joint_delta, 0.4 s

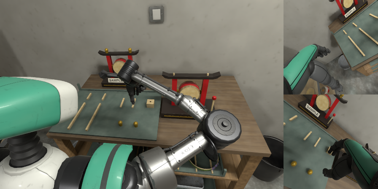R joints 113 60 -72 124 73 -89 63, 515 -163 955, 0 2 -100, 100 0 0, 48, tips 15 15 124, 23 78 125, 7 79 125, -10 40 66, -21 39 59. L joints 96 98 -32 136 101 -93 42, 379 302 1032, 0 0 -100, -100 0 0, 96, tips 15 12 123, 21 -106 124, 4 -106 125, -12 -107 122, -28 -104 102. Torso joints 122. Base. Camera -79 -332 1436, 78 17 -61, 15 -98 -9

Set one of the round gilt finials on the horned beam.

R446394415550378495656501t500500500m500500500r500500499l500500500 L499501499501500502500500
